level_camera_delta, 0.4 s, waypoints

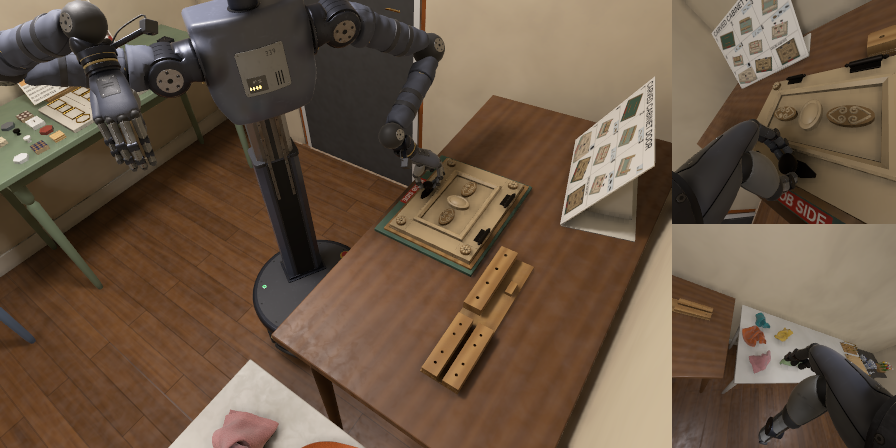R -418 489 709, 0 100 0, 38 0 -93, 96, tips 15 -12 123, 21 106 124, 4 106 125, -13 107 122, -28 104 102. L 177 987 1074, 1 100 0, -99 1 -13, 25, tips 15 -26 124, 24 -66 125, 6 -66 125, -10 -42 56, -22 -42 51. Base. Camera 1052, -8 72 68, 99 11 0

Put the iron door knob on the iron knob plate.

R500500500t500500500 L500501500500517500485t502489498i499506498m500505498r500500500l500500500 B500500500
